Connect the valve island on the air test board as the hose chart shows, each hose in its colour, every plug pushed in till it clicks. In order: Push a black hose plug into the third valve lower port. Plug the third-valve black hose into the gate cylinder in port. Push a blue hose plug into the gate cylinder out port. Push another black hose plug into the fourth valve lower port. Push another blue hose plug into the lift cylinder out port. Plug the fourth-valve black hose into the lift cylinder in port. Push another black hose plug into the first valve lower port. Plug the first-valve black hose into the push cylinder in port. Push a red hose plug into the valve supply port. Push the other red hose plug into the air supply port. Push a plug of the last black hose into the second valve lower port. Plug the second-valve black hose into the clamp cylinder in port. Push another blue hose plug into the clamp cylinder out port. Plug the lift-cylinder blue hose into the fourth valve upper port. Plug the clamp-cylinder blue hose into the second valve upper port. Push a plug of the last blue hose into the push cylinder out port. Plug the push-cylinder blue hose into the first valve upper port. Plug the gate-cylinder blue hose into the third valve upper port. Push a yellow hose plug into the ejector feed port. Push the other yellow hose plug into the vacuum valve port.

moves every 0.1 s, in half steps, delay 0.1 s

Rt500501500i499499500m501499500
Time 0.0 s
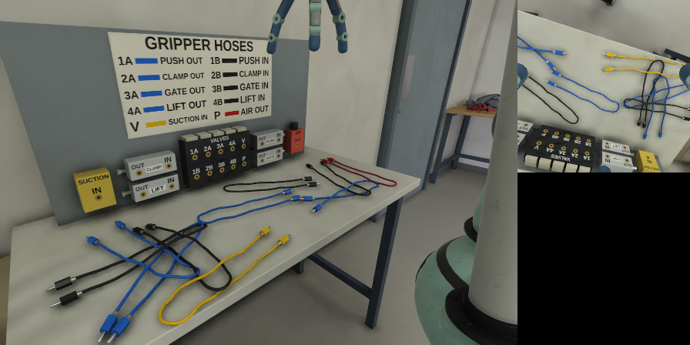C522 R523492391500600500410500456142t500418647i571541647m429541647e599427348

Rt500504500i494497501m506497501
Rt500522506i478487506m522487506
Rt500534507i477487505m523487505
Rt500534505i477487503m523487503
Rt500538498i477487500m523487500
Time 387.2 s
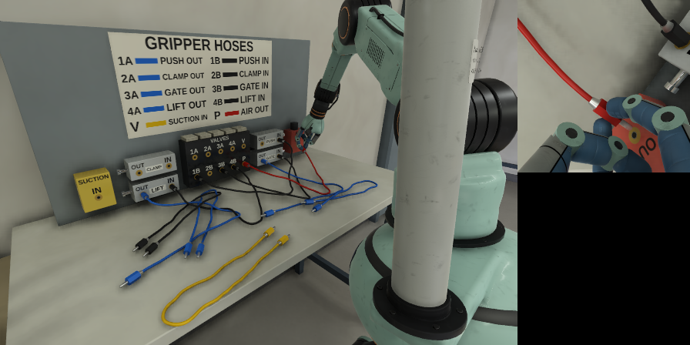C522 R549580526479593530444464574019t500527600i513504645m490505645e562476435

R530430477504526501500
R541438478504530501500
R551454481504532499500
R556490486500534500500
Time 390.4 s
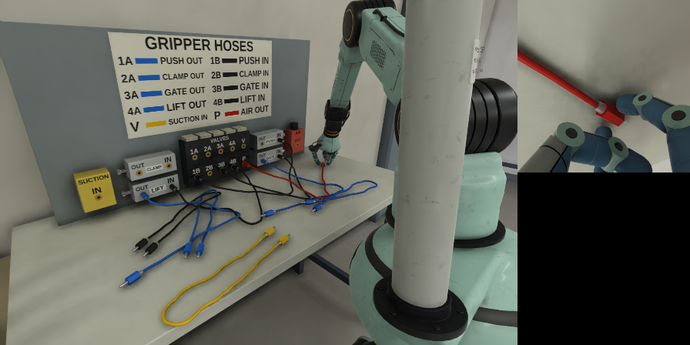C522 R569598519499594534500466594033t500528602i520511647m480511647e565478436

R494504494499536498500
R494502494500534500500
R497502497502520499500
R499500498
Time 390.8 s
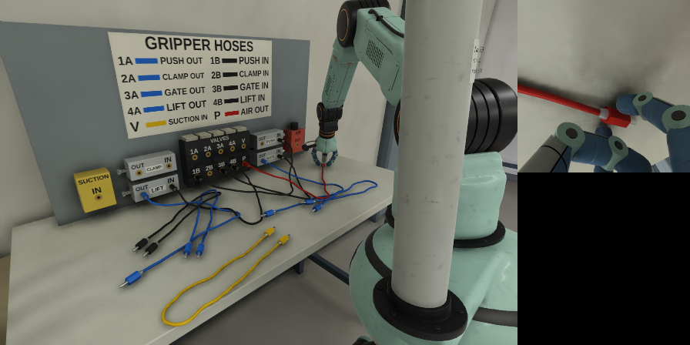C522 R568599517508594533522466591033t500528602i520511647m480511647e562478436

R500500500500502500500
hold
R500500500
hold
R497498499
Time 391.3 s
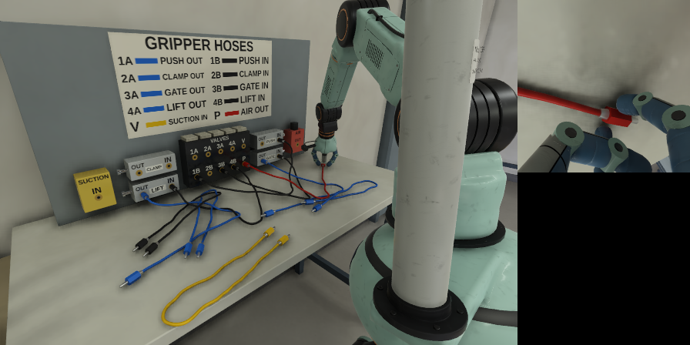C522 R568599517508594534524465591033t500528602i520511647m480511647e561478436

hold
R498500501
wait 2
Ri494497501m506497501
Ri487493493m513493493
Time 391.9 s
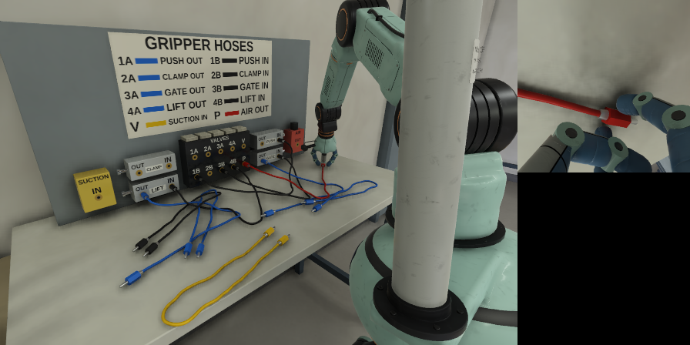C522 R568599517508594534524465591033t500528602i520511647m480511647e561477436

Ri487493493m513493493
Ri487493493m513493493
Ri487494492m513494492
Ri486496492m514496492
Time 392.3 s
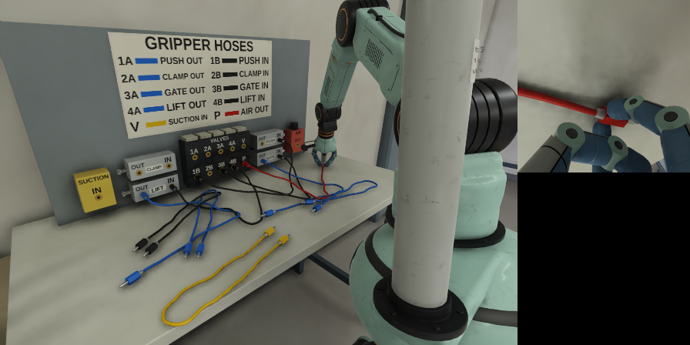C522 R568599517508594534524465591020t500528602i512505643m488505643e561477436

Ri486498492m514498492
Rt500500497
Rt500499497
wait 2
Ri505503499m495503499
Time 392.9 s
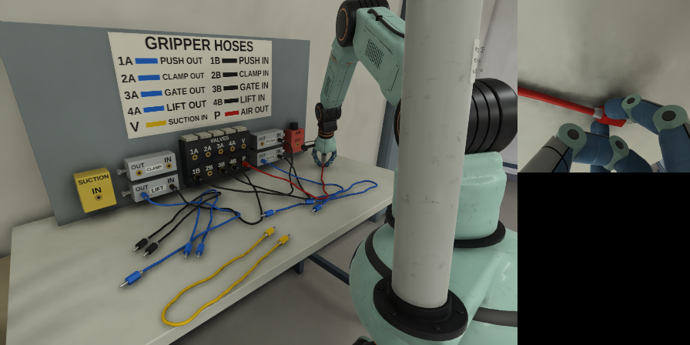C522 R568599517508594534524465591019t500527599i512503643m488503643e561477436

Ri506504499m494504499
Rt500501501
Rt500501502i508505501m492505501
Rt500501502i502503503m498503503
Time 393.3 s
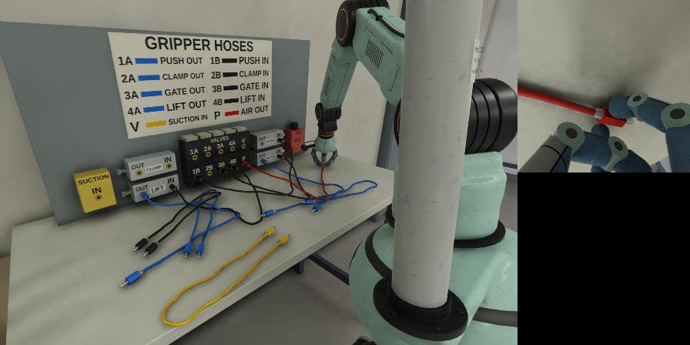C522 R568599517508594534524465591026t500527600i517506642m484506642e561477436

Ri498502503m502502503
Rt500499498i495500502m504500502
Ri497500502m502501502
Rm501501502
